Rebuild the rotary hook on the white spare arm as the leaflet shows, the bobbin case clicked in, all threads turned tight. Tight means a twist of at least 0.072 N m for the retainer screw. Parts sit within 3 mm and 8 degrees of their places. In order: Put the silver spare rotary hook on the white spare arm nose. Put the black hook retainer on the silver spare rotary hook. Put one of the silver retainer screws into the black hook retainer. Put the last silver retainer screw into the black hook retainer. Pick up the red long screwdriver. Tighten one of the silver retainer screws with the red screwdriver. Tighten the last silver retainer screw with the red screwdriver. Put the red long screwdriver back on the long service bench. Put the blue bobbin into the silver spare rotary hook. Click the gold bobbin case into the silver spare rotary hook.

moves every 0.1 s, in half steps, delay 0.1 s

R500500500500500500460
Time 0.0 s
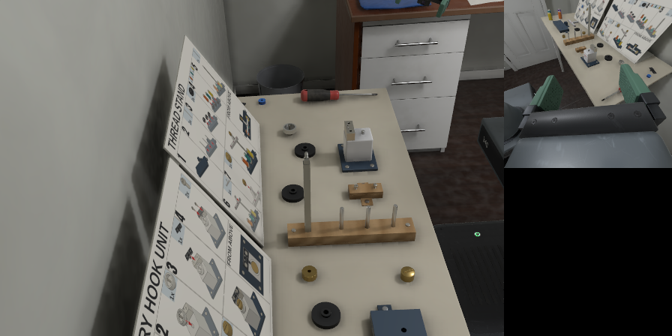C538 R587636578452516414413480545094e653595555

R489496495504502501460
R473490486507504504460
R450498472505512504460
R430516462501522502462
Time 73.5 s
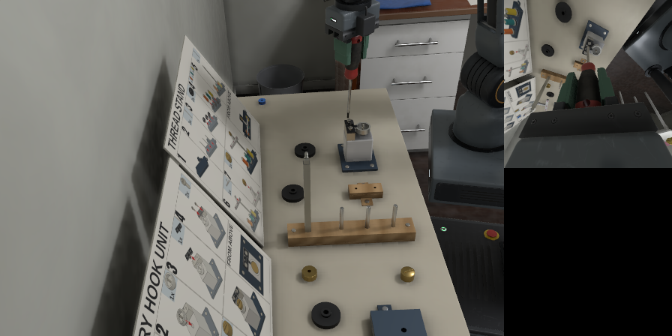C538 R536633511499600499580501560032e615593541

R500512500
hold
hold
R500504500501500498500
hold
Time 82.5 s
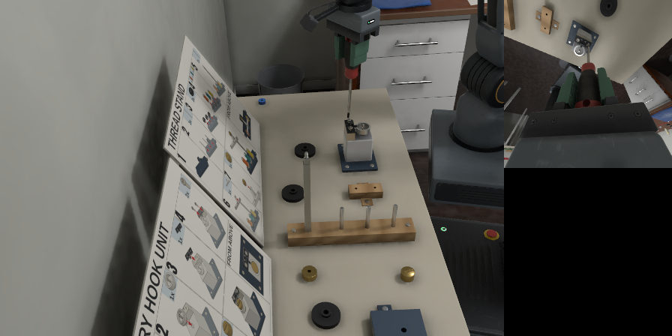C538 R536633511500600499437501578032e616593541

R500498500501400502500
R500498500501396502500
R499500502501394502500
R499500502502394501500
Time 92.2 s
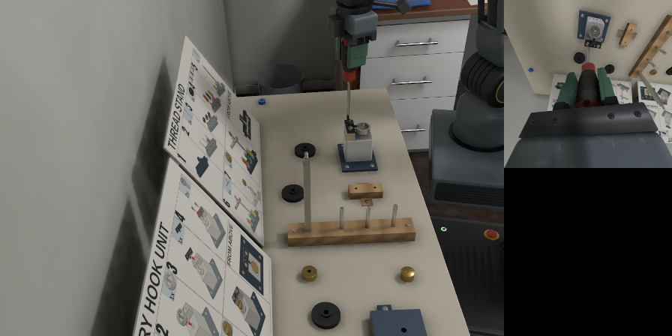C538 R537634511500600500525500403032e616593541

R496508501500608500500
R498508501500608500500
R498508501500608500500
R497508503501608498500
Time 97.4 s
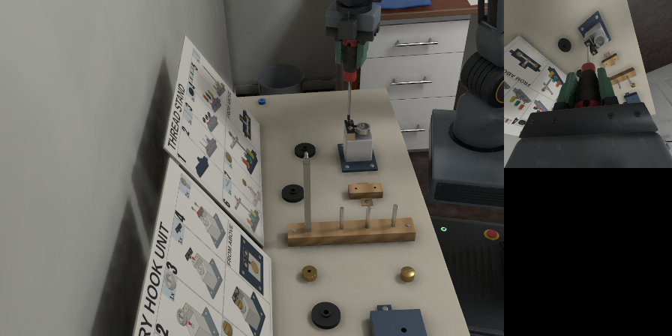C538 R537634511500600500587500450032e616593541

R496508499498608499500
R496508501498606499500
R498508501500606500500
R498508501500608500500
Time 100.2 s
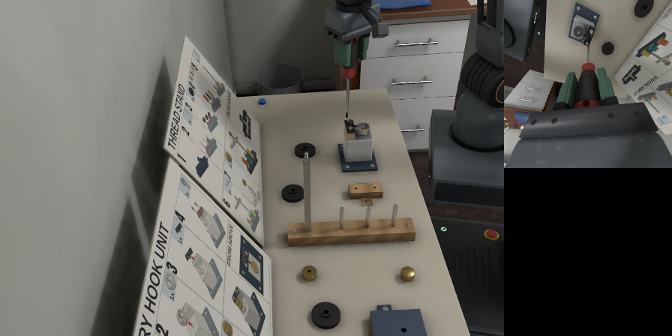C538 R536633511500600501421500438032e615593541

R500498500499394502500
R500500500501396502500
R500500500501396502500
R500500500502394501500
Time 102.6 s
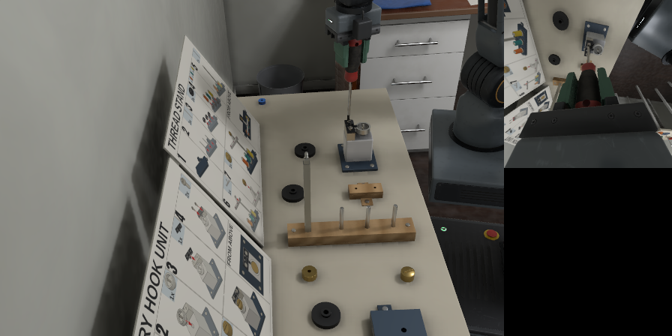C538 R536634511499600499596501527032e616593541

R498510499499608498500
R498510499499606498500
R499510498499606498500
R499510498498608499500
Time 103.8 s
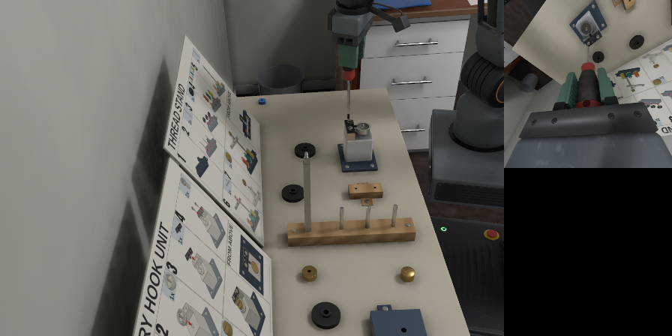C538 R537635511500600501447501415032e616593541

R497510497496606501500
R497510497496606501500
R497508497498608501500
R498506499498608499500
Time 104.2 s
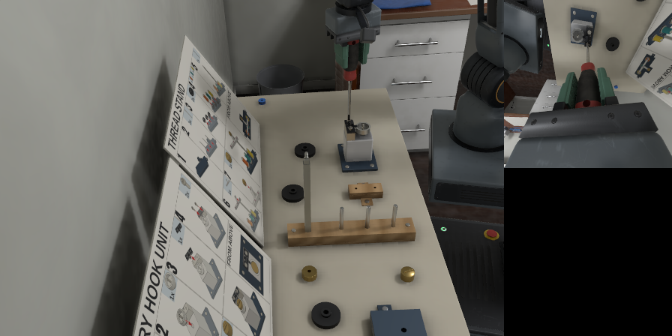C538 R537635511501600500402501478032e615593541

R498504501500606500500
R498502499498606499500
R498502499498606499500
R500502500500600500500
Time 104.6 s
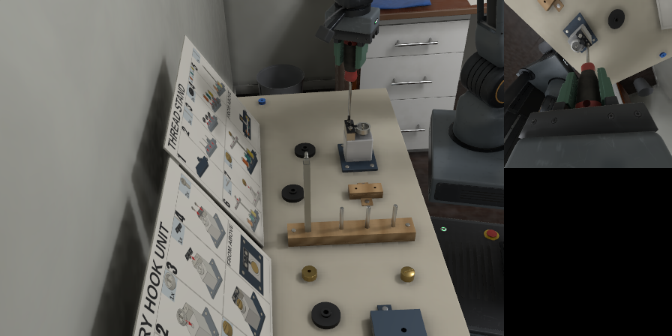C538 R536635511501600500417501555032e615593541

R500494500499562502500
R498486499499514502500
R498488499499460502500
R500496500500418500500
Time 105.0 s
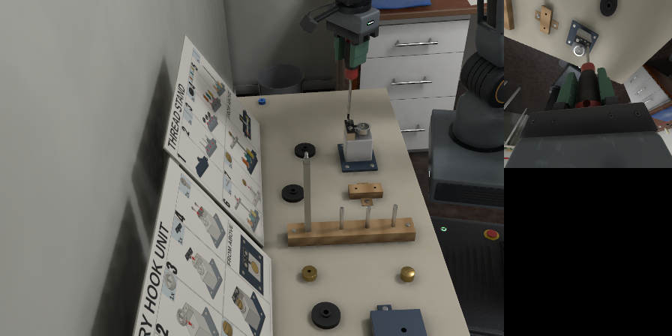C538 R536634511500600500437500577032e615593541

R500498500502400501500
R500498500501394502500
R500500500499396502500
R500500500499396502500
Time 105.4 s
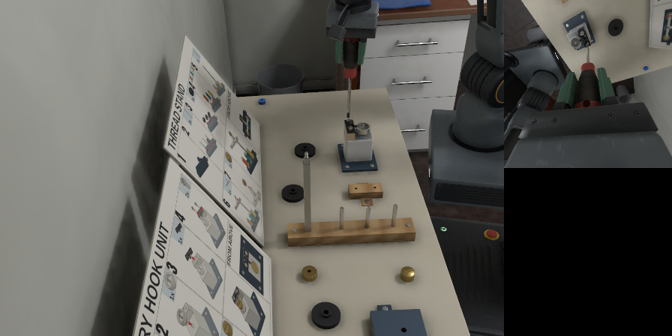C538 R536633511500600500401500513032e615593541

R500500500502396501500
R500500500502394501500
R500500500501394502500
R499500502501394502500
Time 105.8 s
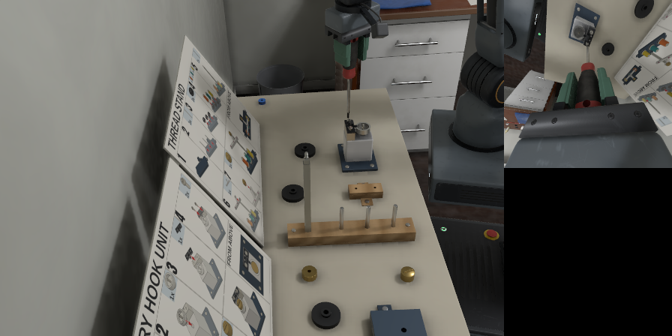C538 R536634511500600500421500438032e615593541

R502498501501396502500
R500500500502396501500
R500500500502396501500
R500500500502396501500
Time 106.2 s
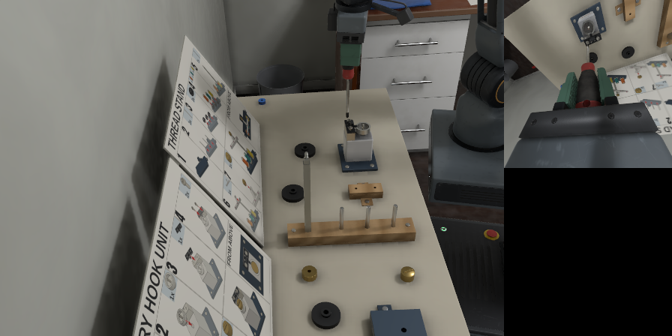C538 R536634511499600500489500401032e616593541

R500500500501396502500
R500500500501394502500
R500498500502396501500
R500498500502396501500
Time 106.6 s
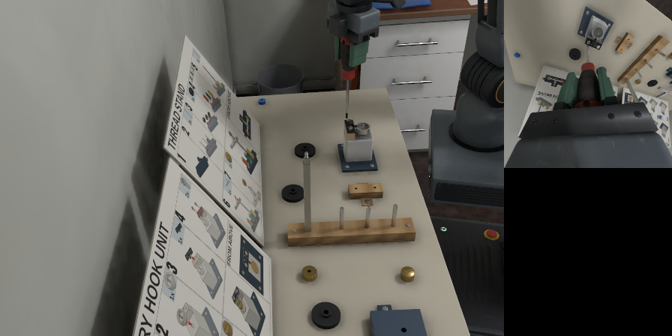C538 R536634511499600500564501423032e616593541

R500500500499396502500
R500500500499396502500
R499500502501396502500
R500500500502396501500
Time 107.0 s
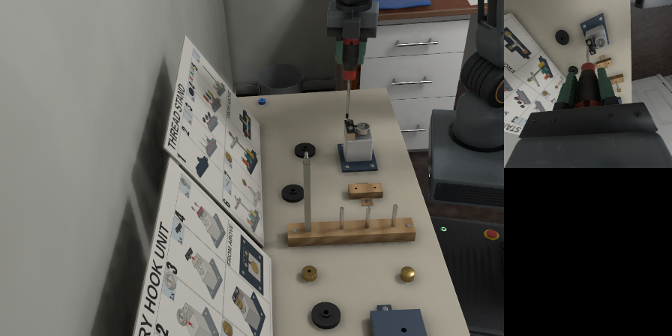C538 R536634511499600499600501491032e616593541

R500500500502394501500
R500500500501402502500
R500508500501440502500
R502514501
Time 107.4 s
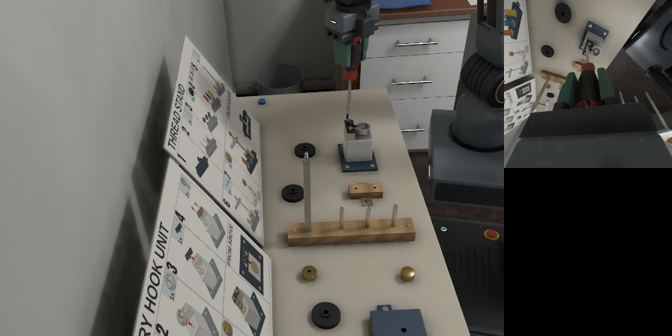C538 R536634511499600499580501560032e616593541

R500512500
hold
R498508499501500498500
hold
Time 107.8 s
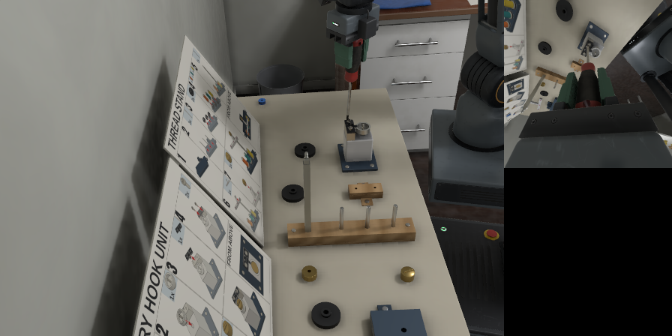C538 R536635511499600499578501563032e616593541

R500508500500508500500
R500508500499546498500
R498508499499584498500
R498508499499602498500
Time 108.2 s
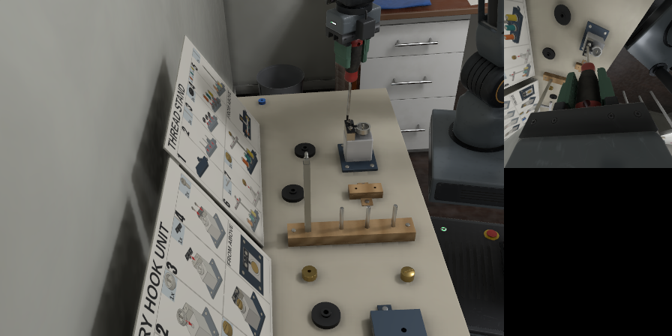C538 R536635511499600499590501544032e616593541

R498508499499606498500
R498508499499608498500
R498508499499608498500
R498508499499608498500
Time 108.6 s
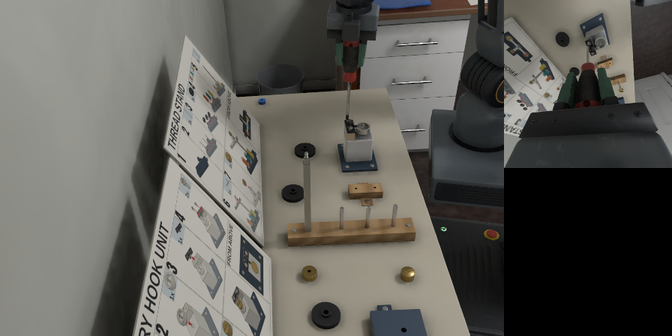C538 R536635511499600500595501468032e616593541

R498508499499606498500
R498508499499608498500
R498508499498608499500
R498510499496608499500
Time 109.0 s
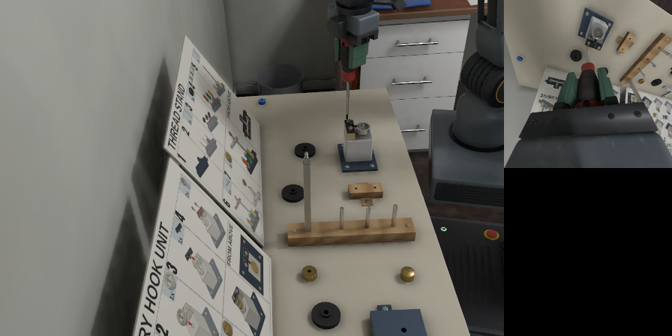C538 R536635511499600501543501410032e616593541

R499510498496606499500
R499510498498606499500
R499510498498608499500
R498510499496608499500
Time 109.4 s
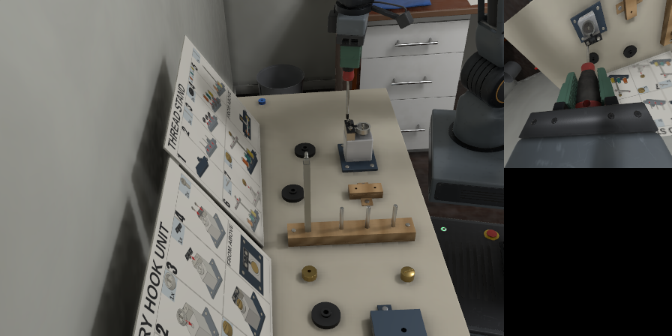C538 R536635511499600501466501406032e616593541

R498510499497608497500
R499510498497606497500
R499510498496606499500
R499510498496608499500
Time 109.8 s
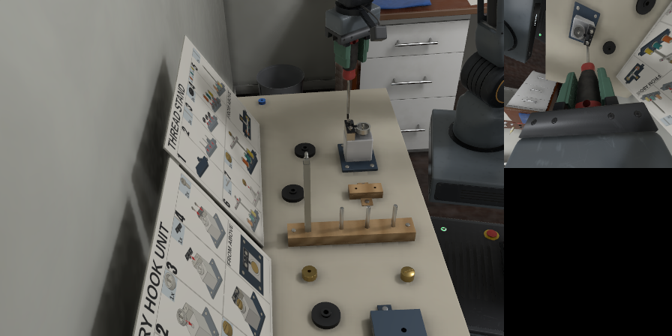C538 R536635511500600501409500459032e615593541

R497510497496606499500
R497510497496606499500
R499510498496606501500
R499510496496608501500
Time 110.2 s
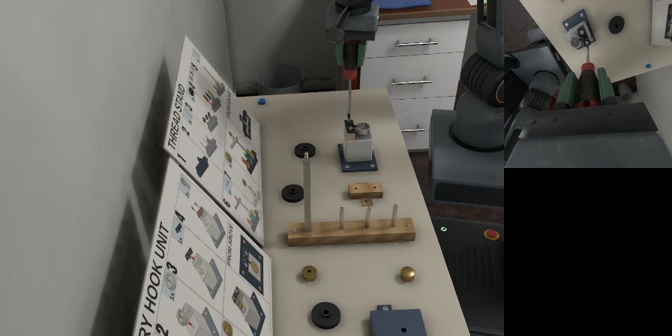C538 R537635511501600501406500535032e615593541

R497508497496602501500
R497500497496564501500
R497494497498516501500
R500492500499462502500
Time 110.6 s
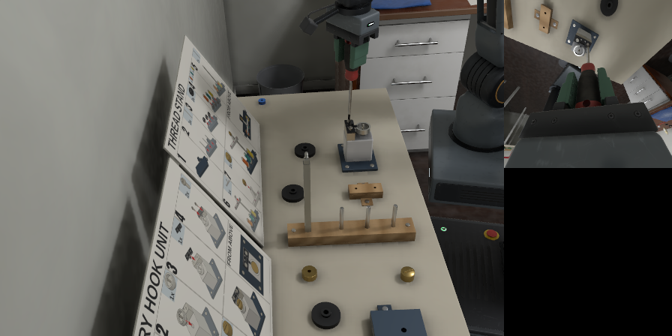C538 R536635511500600500440500580032e615593541

R500494500501416502500
R500498500502400501500
R500500500502398501500
R500500500500396500500
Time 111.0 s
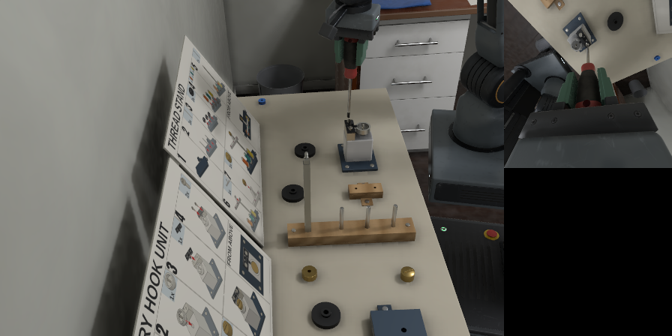C538 R536634511500600500405500532032e615593541

R500500500500396500500
R499500502501394502500
R499498502501396502500
R500498500501396502500
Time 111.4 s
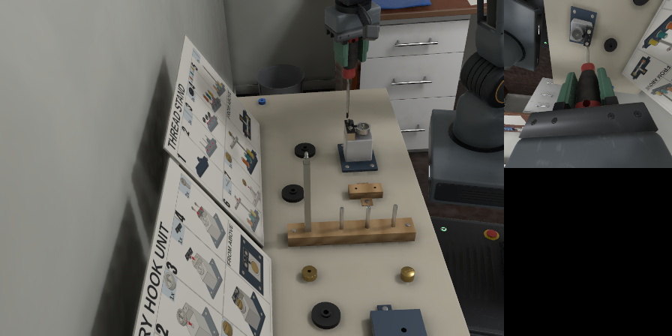C538 R536634511500600500411500454032e615593541

R500500500502396501500
R500500500502394501500
R500500500502396501500
R500500500501396502500
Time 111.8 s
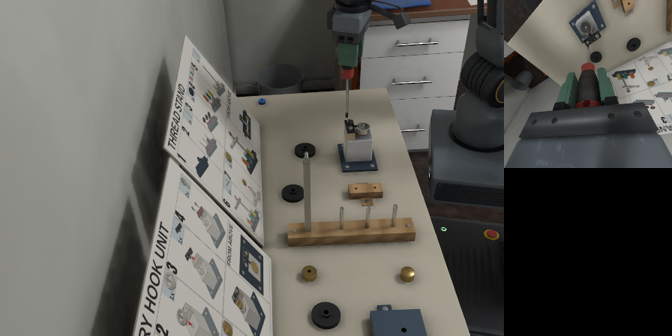C538 R536634511500600500471500404032e615593541

R500500500499394502500
R500500500500396500500
R500500500502396501500
R500500500501396502500
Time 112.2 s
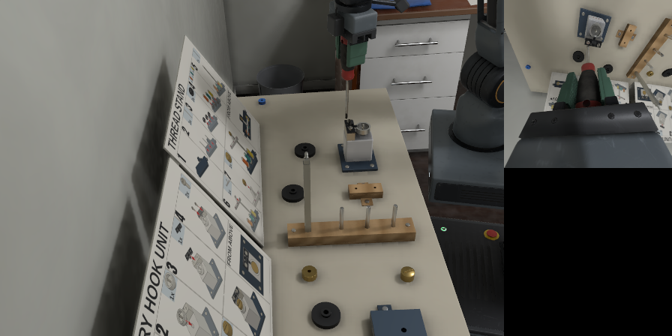C538 R536634511500600500548500412032e616593541

R502498501501396502500
R500500500501394502500
R500500500501394502500
R500500500501394502500
